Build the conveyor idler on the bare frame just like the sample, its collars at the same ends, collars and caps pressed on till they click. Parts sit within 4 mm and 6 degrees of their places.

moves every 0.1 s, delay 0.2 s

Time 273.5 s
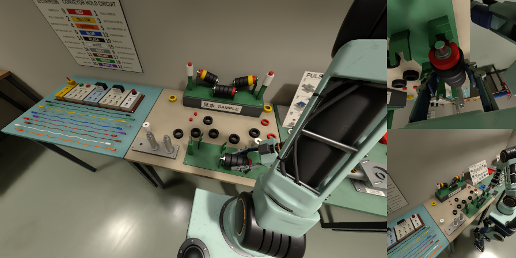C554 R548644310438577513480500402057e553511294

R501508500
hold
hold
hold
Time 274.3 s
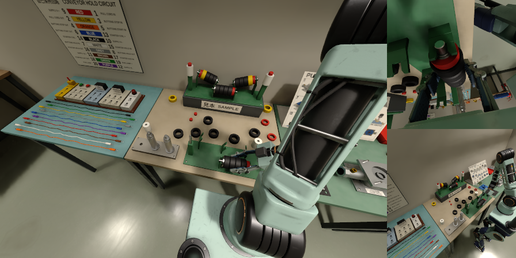C554 R548650310438577513480500402060e556515299

R502498500
R508489499
R516478497
R524467497
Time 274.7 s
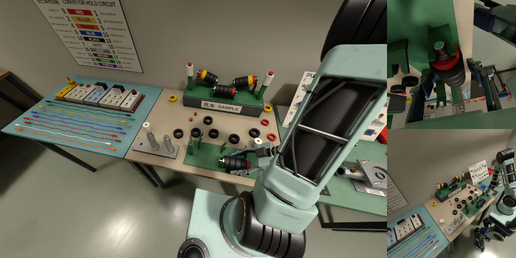C554 R549649310438578513480500402076e556515299

R528459500
R525454507
R516455516499500499500
R504462529498501494500
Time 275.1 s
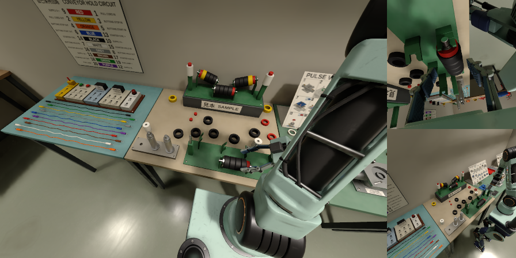C554 R558636310438578513479500402076e554508288

R491473539497501489500
R479486545497502487500
R473498546498502487500
R470508543497502487500
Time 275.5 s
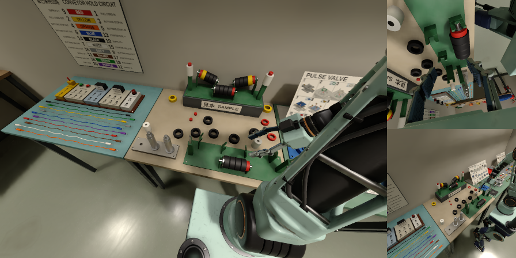C554 R560620321446583511478499402076e546503274

R468514542497503486500
R468519539497503486500
R469524538498502486500
R470530535497502487500
